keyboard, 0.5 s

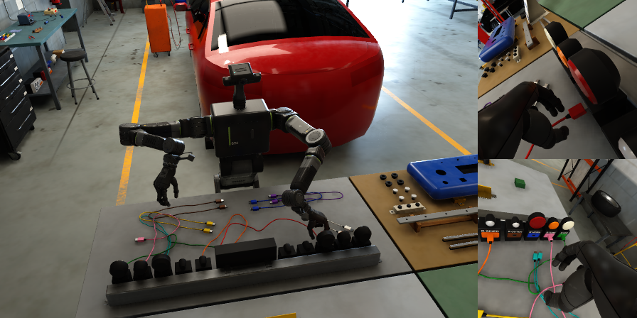R -316 973 1192, 11 99 -7, -51 0 -86, 44, tips 15 17 124, 24 76 125, 6 77 125, -10 40 66, -21 39 59. L 298 1139 1125, 3 99 -13, -99 1 -15, 24, tips 15 -27 125, 24 -66 125, 6 -66 126, -10 -40 66, -22 -39 59. Base. Camera 1191, -2 55 84, 100 3 0

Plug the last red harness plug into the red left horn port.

L> f2 s2 x16 thumb 0 -9 0 index 0 9 0 middle 0 10 0
